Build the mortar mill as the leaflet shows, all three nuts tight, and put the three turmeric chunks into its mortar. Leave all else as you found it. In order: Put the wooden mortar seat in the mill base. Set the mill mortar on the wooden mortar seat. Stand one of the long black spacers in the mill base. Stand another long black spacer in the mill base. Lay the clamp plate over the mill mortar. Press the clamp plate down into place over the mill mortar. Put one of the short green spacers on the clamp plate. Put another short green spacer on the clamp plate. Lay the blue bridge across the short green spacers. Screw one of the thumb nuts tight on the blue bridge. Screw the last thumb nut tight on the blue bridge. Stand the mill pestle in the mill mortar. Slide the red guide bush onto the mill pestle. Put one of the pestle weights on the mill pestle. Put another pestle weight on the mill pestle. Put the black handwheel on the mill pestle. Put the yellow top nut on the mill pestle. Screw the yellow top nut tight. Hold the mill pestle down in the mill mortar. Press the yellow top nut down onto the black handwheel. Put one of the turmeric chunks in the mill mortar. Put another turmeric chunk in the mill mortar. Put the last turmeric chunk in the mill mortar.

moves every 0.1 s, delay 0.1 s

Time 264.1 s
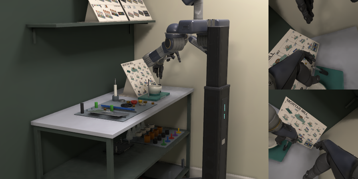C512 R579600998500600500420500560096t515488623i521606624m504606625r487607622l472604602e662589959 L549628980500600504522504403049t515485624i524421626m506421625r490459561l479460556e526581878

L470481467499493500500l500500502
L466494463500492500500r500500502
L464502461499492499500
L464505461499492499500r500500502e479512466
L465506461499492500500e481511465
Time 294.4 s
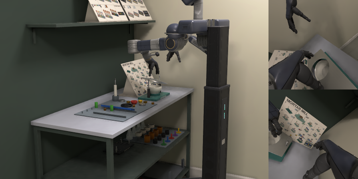C512 R579600998500600500420500560096t515488623i521606624m504606625r487607622l472604602e662589959 L535621955501600501445501416096t516512623i524394624m506393626r490460566l478460559e500559860

hold
L502501501501500499500
L503502504502500498500
L502501504
L501499503
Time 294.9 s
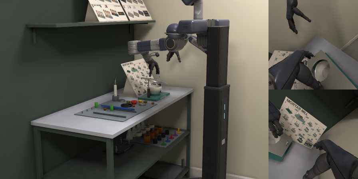C512 R579600998500600500420500560096t515488623i521606624m504606625r487607622l472604602e662589959 L536621957503600503445504416096t516512623i524394624m506393626r490460566l478460559e500560860

L502498501
L501499500501500499500
hold
hold
hold
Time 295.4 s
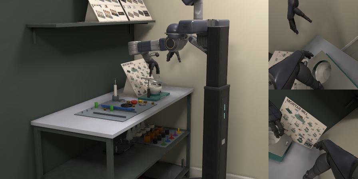C512 R579600998500600500420500560096t515488623i521606624m504606625r487607622l472604602e662589959 L536621958504600503445505416096t516512623i524394624m506393626r490460566l478460559e501561861

hold
L501499499
L502499499
hold
L501500499
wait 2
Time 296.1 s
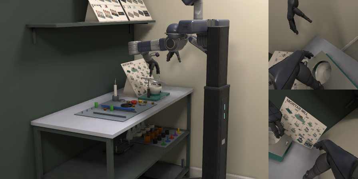C512 R579600998500600500420500560096t515488623i521606624m504606625r487607622l472604602e662589959 L537621958504600503445505416096t516512623i524394624m506393626r490460566l478460559e501561861

L499503498500501500500
L499507497499502500500
L500507497
L500506498
L500505499
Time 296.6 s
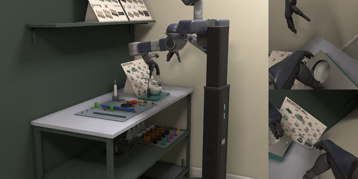C512 R579600998500600500420500560096t515488623i521606624m504606625r487607622l472604602e662589959 L537624958504600502444504417096t516512623i524394624m506393626r490460566l478460559e502563861

L500505499
hold
hold
L500497498
L500494498t499500500
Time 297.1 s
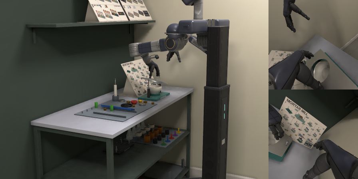C512 R579600998500600500420500560096t515488623i521606624m504606625r487607622l472604602e662589959 L536626958503600502444504417096t516512623i524394624m506393626r490460566l478460559e502564862

L501491498
L501491498
L500492499e500493502
L500493499
L500495498
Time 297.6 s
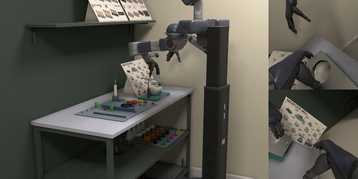C512 R579600998500600500420500560096t515488623i521606624m504606625r487607622l472604602e662589959 L536622958504600502444504417096t515512623i524394624m506393626r490460566l478460559e502562862

hold
hold
hold
L501503499501501501500
L502507499502501502500
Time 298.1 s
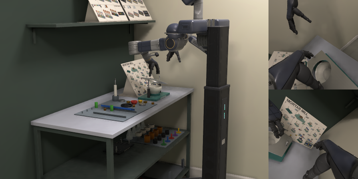C512 R579600998500600500420500560096t515488623i521606624m504606625r487607622l472604602e662589959 L536621958503600503444504417096t515512623i524394624m506393626r490460566l478460559e501561861

L501508498502501502500
L500506498
L500505499
L501505499
hold
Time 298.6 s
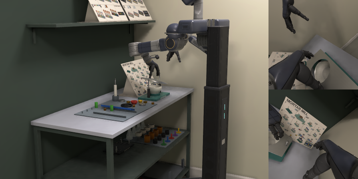C512 R579600998500600500420500560096t515488623i521606624m504606625r487607622l472604602e662589959 L537625958501600504443504418096t515512623i524394624m506393626r490460566l478460559e502563861

hold
L500500498t501499500
hold
L500502498
L500509498t502499501
L500519498
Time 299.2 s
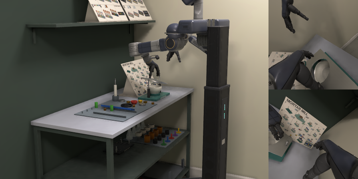C512 R579600998500600500420500560096t515488623i521606624m504606625r487607622l472604602e662589959 L537626958501600504443504418096t514513622i524394624m506393626r490460566l478460559e502564862

L499531497
L497541495t503494503e505523498
L494546492t504488505
L496500499500500499500t507480508i500501501m500501500 B500500500
L494496497t509474512
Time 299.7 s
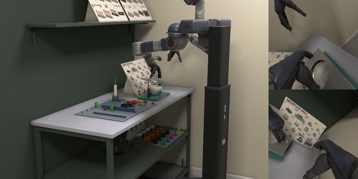C512 R581600998499600500420500560096t515488623i521606624m504606625r487607622l472604602e662589959 L540630961497600500443498418096t509528614i524394624m506393626r490460566l478460559e506564867

Lm500501500
Lt500499501
hold
L503505497t499502499
L500504498502500499500
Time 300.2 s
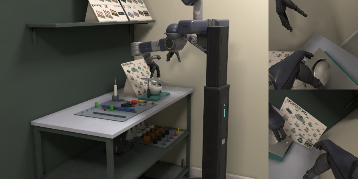C512 R579600998500600500420500560096t515488623i521606624m504606625r487607622l472604602e662589959 L538628961498600500443498418096t515509624i524395625m506394626r490460566l478460559e505563867

L499503498t502500500e499501498
L499502498t503499501e499500498
L500501498
L500500498
hold
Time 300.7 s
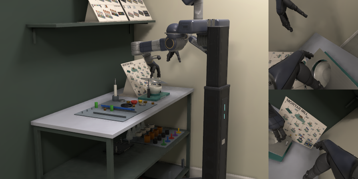C512 R579600998500600500420500560096t515488623i521606624m504606625r487607622l472604602e662589959 L538628961498600500443499418096t515511623i524395625m506394626r490460566l478460559e505563867

L499500494503501498500
L496501490505501496500
L495503490504500496500
L495505492
Lt503505499
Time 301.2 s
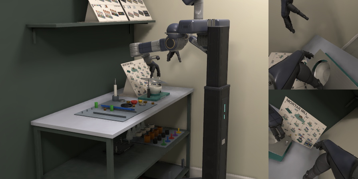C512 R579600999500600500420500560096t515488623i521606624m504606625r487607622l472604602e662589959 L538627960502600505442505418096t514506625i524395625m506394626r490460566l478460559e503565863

L496507494t503507498
Lt503509497
L498508493t503511497
L499508493t503512497
L499508494t503513496
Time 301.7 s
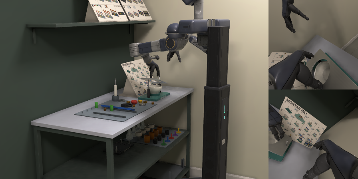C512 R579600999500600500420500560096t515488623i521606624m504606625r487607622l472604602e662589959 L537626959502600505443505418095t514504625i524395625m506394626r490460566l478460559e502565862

L499508495t505514496
L499508495t505515495
L498513495t506515495
L497522494t506514495
L496531492t507512496
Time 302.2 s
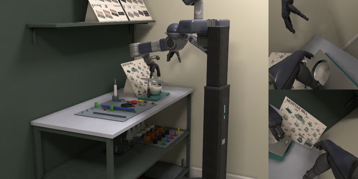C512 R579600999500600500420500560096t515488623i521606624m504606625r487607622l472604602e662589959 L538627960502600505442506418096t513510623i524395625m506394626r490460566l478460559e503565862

L494540489e503522495
L490546487t510507498
L495499498501500499500t512502500m500501500 B500500500
Lt514496503
Lt507493503
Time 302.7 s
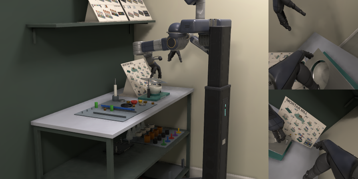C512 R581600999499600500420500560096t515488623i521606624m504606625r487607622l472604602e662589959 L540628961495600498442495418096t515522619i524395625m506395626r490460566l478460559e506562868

Lt497491503
Lt493490503
L504501499t494490503
L501501498t497490504
L497502495503501497500t499492503
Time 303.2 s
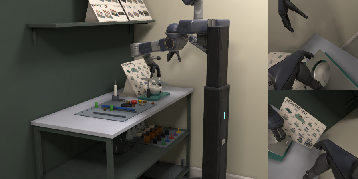C512 R580600998500600500420500560096t515488623i521606624m504606625r487607622l472604602e662589958 L539628961500600503443503418096t516514622i524395625m506395626r490460566l478460559e505565865

L496503493t500494502
L495505493t498494501
L495506494
L496507495
L497508495t498500500
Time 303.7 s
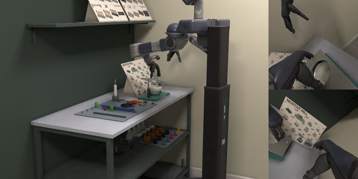C512 R580600998500600500420500560096t515488623i521606624m504606625r487607622l472604602e662589959 L538626960502600505442505419096t516507624i524395625m506395626r490460566l478460559e503565863

L498508495
L500508495t497503500
L501508495t498504499
L501508496t499505498
L500508498t500506498
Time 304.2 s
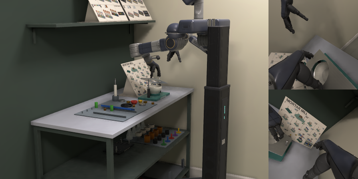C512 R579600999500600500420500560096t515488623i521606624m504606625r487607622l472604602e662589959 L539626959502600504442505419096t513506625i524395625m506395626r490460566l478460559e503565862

L499511498t501506498
L498518497t502505499e502511499
L497528496t503504499e503516497
L495538494e504524495
L492546491502501498500t504499500e503530492
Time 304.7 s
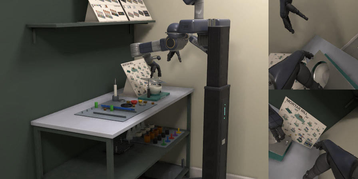C512 R580600998500600500420500560096t515488623i521606624m504606625r487607622l472604602e662589959 L540627961501600505442504418096t512514622i524395625m506395626r490460566l478460559e504565864

L496501500500500499500t506492502i500503501m500503500
L494498498t508488504
Lt504493503
Lt499497502
hold
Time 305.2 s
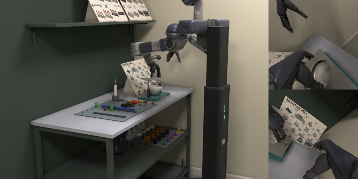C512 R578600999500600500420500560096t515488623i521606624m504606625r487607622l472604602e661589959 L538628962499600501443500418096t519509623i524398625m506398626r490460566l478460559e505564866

Lt496499500
L499503496503501499500t498500500
L495503492504501498500
L493504492503501498500
L493506494t501500500
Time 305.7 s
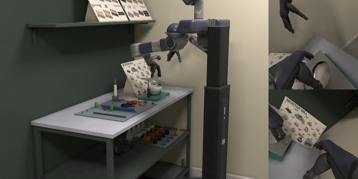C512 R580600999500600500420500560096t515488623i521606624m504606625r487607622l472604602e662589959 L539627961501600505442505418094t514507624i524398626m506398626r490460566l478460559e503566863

L494507494t500503499
L495507493
L497508493t499507498
L498508492t499510498
L500508493t499511497e498501495
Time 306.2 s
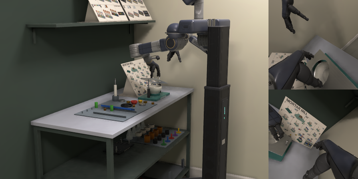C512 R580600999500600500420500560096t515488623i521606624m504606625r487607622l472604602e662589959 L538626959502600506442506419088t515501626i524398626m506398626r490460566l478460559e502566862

L501508494t501513496e500503499
L501508496t502515496e501506499
L500508497t504515495e502506501
L498514497t504514496
L497523495t506514496
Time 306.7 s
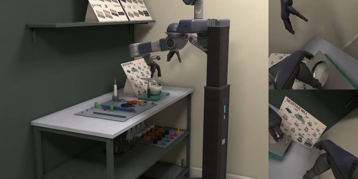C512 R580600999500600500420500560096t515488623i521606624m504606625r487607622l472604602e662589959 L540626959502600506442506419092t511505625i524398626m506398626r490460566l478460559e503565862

L495533493t506511497
L492543491t508508498
L497501500500500500500t509505499e501500501
Lt511501500
L495498498503500496500t512500500
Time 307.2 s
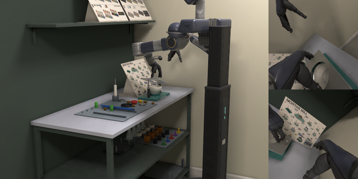C512 R581600998499600500420500560096t515488623i521606624m504606625r487607622l472604602e662589958 L541628961498600503442501418096t510513622i524398626m506398626r490460566l478460559e505565866

Lt511499501
Lt505499501
Lt496491502i500502500m500503500
L504497497501500499500t494484502i500510500m500511500
L502493499499499500500t495489501i500510500m500511500e500491502
